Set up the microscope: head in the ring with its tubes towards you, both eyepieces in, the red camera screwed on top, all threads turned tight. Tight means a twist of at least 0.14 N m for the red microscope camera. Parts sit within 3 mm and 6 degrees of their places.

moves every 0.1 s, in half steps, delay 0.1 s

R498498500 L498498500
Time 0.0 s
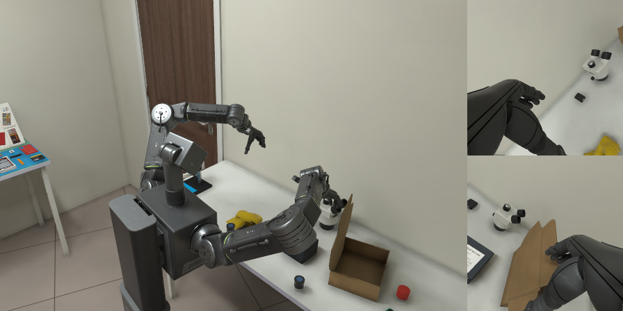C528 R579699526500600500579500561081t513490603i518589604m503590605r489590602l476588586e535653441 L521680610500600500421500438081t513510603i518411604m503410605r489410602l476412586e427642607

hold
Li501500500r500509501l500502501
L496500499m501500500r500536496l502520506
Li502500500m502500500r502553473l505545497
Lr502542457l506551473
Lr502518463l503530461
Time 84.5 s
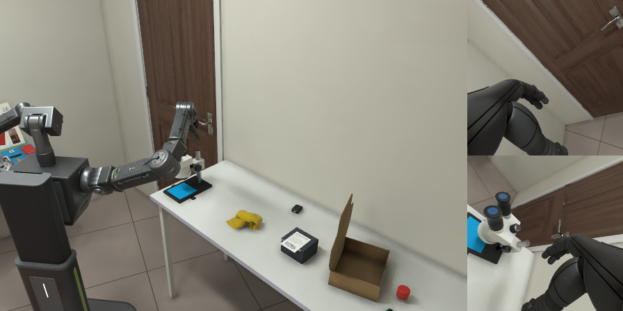C528 R453682651540591513464503593067t512499605i520579606m506579606r491534555l482533550e433671558 L268691698511594532472534410064t512499605i520422605m505422606r492467555l482467549e195688631

hold
B500499500
B500496498
B500490496
R503500497 B500482494
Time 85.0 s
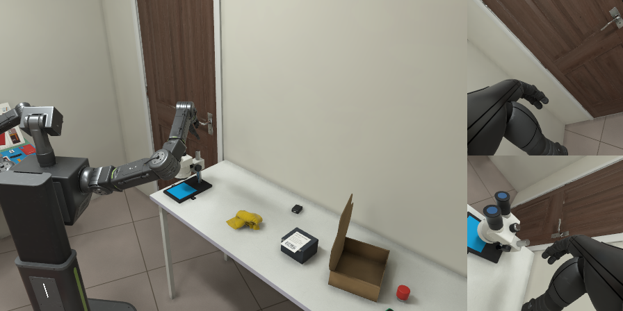C528 R454682651541591512464503593067t512499605i520579606m506579606r491534555l482533550e433671558 L268691698511594532472534410064t512499605i520422605m505422606r492467555l482467549e196688631

B500475491
B500469488
B500463486
B500457485
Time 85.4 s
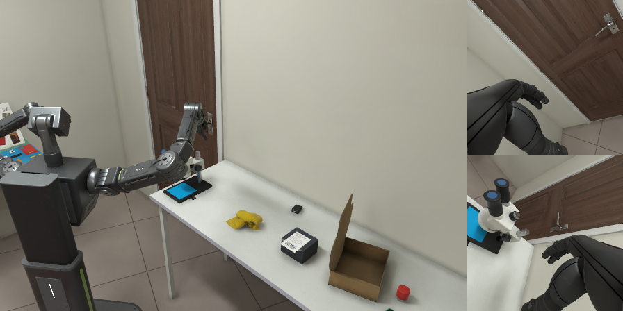C528 R465682646541591511467503594067t512499605i520579606m506579606r491534555l482533550e442671554 L281691698512594532470534411064t512499605i520422605m505422606r492467555l482467549e207688632

B499452483
B499447480
B499443479
B499439477
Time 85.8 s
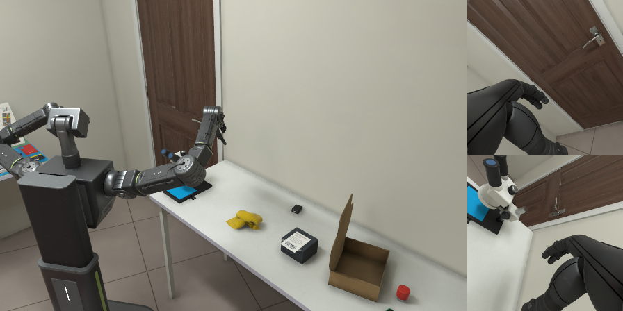C528 R488682635541591509471503596067t512499605i520579606m506579606r491534555l482533550e461671544 L307691697513594531466534412064t512499605i520422605m505422606r492467555l482467549e230688634

B499435476
B499432475
B499431475
B499430474
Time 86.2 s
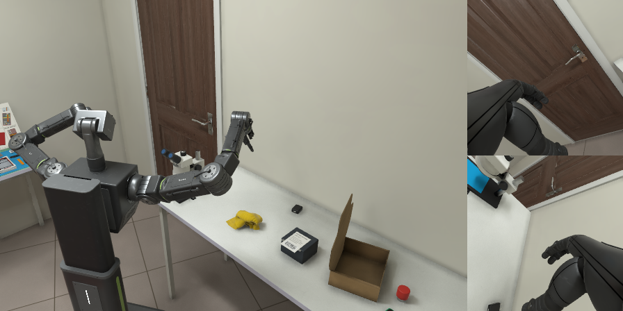C528 R519682619542591506478503598067t512499605i520579606m506579606r491534555l482533550e485671530 L342691692515594530460534415064t512499605i520422605m505422606r492467555l482467549e261688636

B499429474
B498428474
B498429474
B499431474
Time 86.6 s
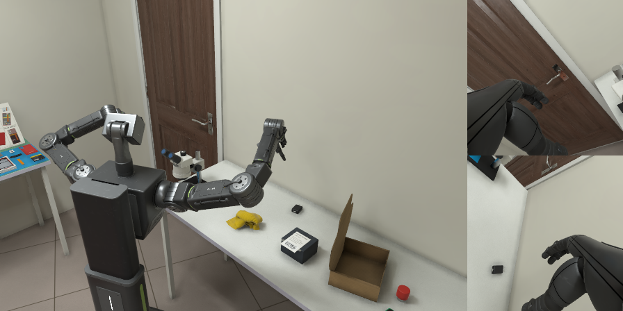C528 R552682598542591503485503599067t512499605i520579606m506579606r491534555l482533550e512671512 L381691685518594529453534418064t512499605i520422605m505422606r492467555l482467549e296688634

B499433475
R496498501500502500500 B499435476
B499438477
B499442479
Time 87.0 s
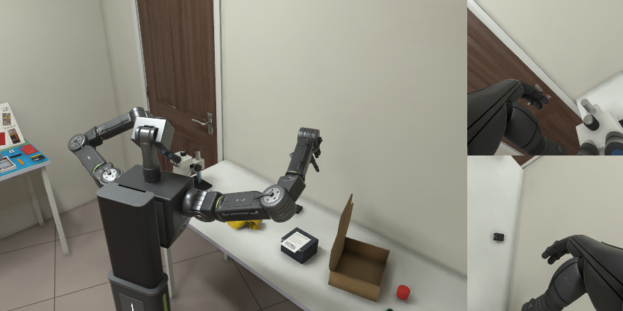C528 R582683575542591500493503600067t512499605i520579606m506579606r491534555l482533550e535671493 L418691675519594528448534422064t512499605i520422605m505422606r492467555l482467549e329688631

B499447480
B499452482
B500457484
B500462487
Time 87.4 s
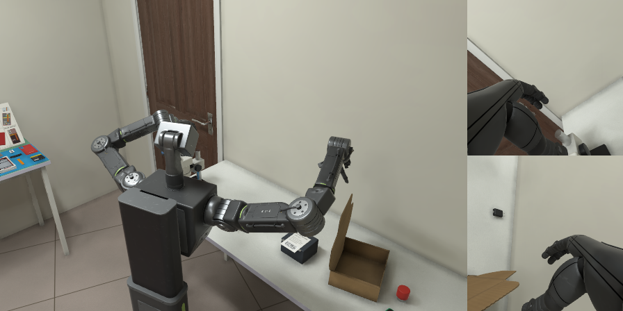C528 R605683556542591498500503600067t512499605i520579606m506579606r491534555l482533550e553671476 L447691664521594527443534425064t512499605i520422605m505422606r492467555l482467549e355688626

B500469489
B500475491
B500482493
B500488495
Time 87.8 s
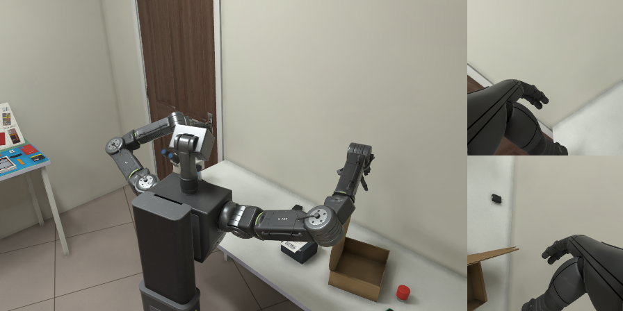C528 R618683544542591496503503600067t512499605i520579606m506579606r491534555l482533550e563671466 L464691658522594526440534427064t512499605i520422605m505422606r492467555l482467549e370688623

hold
hold
hold
hold
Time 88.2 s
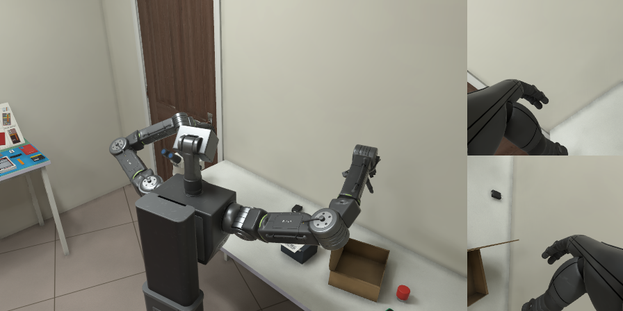C528 R621683541542591496504503600067t512499605i520579606m506579606r491534555l482533550e565671464 L468691656522594526440534428064t512499605i520422605m505422606r492467555l482467549e374688622

hold
hold
R507514489501504502500
R512530482503510505500
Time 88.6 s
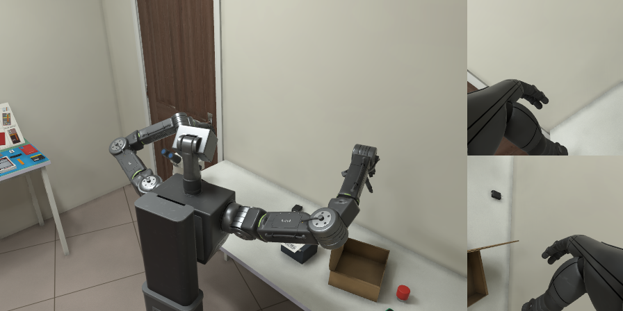C528 R620682541542591496504503600067t512499605i520579606m506579606r491534555l482533550e565671464 L467691656522594526440534428064t512499605i520422605m505422606r492467555l482467549e374688622

R526556469504520507500
R537576458507526512500
R548594448509532514500e488520474
R551602442509534514500e485514476
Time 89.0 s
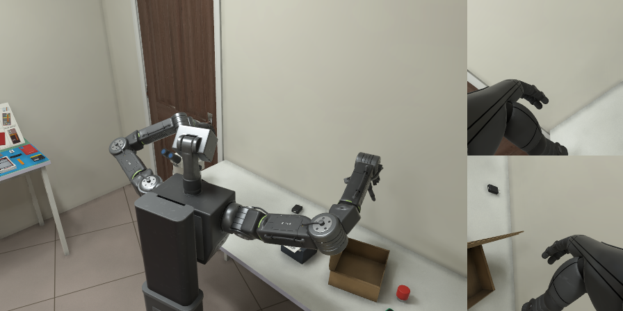C528 R624691537538593494513501599067t512499605i520579606m506579606r491534555l482533550e565675461 L467691656522594526440534428064t512499605i520422605m505422606r492467555l482467549e374688622

R553606441509536514500e486508480
R553606441509536514500
R554608439508536516500
R554608439508536516500
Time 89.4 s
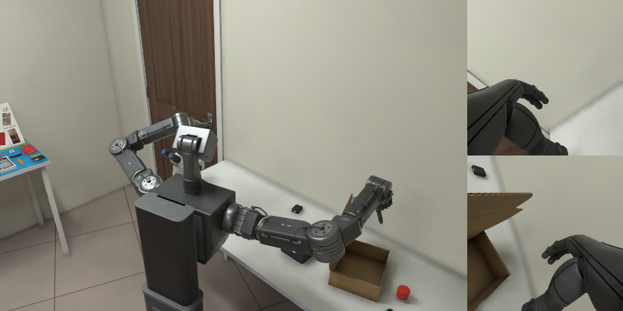C528 R634709527527596493533497594067t512499605i520579606m506579606r491534555l482533550e563677457 L467691656522594526440534428064t512499605i520422605m505422606r492467555l482467549e374688622

R554608439508536516500
R554608439509538514500
R554608439509538514500
R554608439509538514500
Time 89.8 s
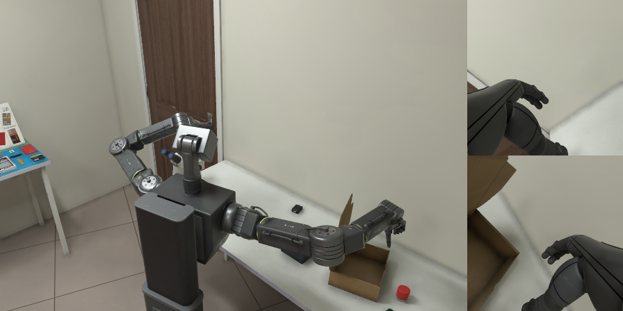C528 R643728517516599494553497585067t512499605i520579606m506579606r491534555l482533550e564681457 L467691656522594526440534428064t512499605i520422605m505422606r492467555l482467549e374688622

R556606439509536514500
R553606441509536514500
R547604450507530512500
R537598459506524510500
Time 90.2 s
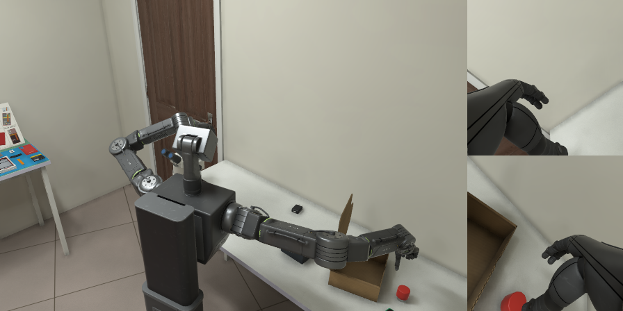C528 R653747506505600498571498571067t512499605i520579606m506579606r491534555l482533550e569688461 L467691656522594526440534428064t512499605i520422605m505422606r492467555l482467549e374688622

R523580475503516505500
R509558488
R501532496500504500500
hold
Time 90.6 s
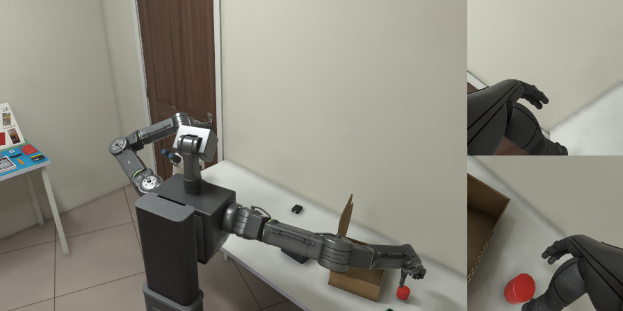C528 R658763501500600500578500562067t512499605i520579606m506579606r491534555l482533550e573695465 L468691656522594526440534428064t512499605i520422605m505422606r492467555l482467549e374688622

hold
hold
hold
R498498500
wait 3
R496510499t500504500i500496500m500496500
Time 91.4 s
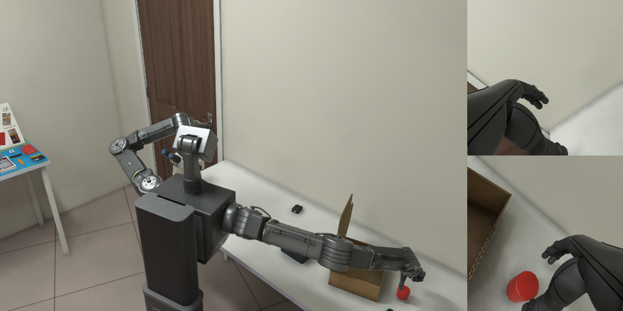C528 R658765501500600500579500561067t512499605i520579606m506579606r491534555l482533550e574696466 L467691656522594526440534428064t512499605i520422605m505422606r492467555l482467549e374688622

R494524499
R495542497t500504500m500496500
R495552497t500504500i500497500m500495500
R496550499t500504500i500496500m500495500
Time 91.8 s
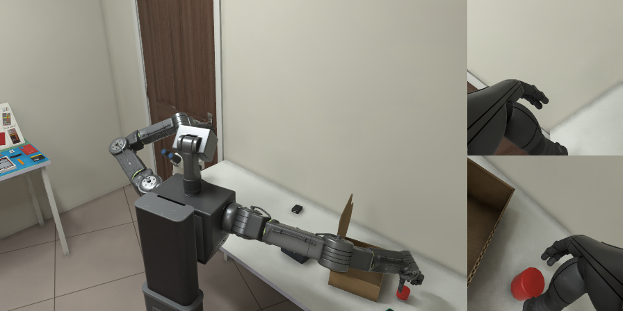C528 R657770501500600500579500562059t512503605i520575606m506574606r491534555l482533550e574697466 L467691656522594526440534428064t512499605i520422605m505422606r492467555l482467549e374688622

R496538499t500504500m500495500
R498522500498500500500t500504500i500496500m500494500
Rt500504500i500496500m500494500
Rt500504500i500496500m500494499
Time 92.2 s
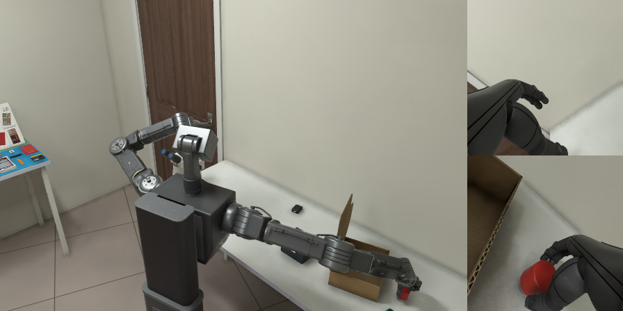C528 R657776501500600500579500562048t512508605i520571606m506567606r491534555l482533550e576699469 L468691656522594526440534428064t512499605i520422605m505422606r492467555l482467549e374688622

Rt500504500i500496500m500494499
Rt500504500i500495500m500499500
Rt500499500i500494500
Ri500494500
